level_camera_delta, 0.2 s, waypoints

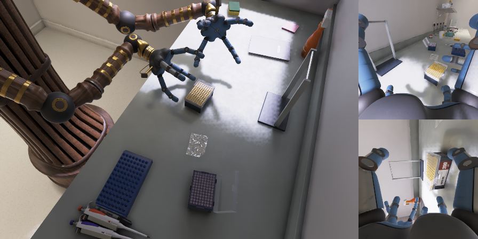R 45 714 676, 83 19 -52, 26 70 67, 187, tips 0 -104 179, 104 0 179, 0 103 179, -104 0 179. L 185 637 773, 13 2 -99, -70 -71 -10, 195, tips 0 137 159, 137 0 162, 0 -137 162, -138 0 162. Camera 823, 1 84 55, 100 -1 0

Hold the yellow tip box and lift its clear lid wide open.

R510505490500500500499t500500500i500500500m500500500r500500500 L498500496499499500500t500500501i501500499m500499499r501499501
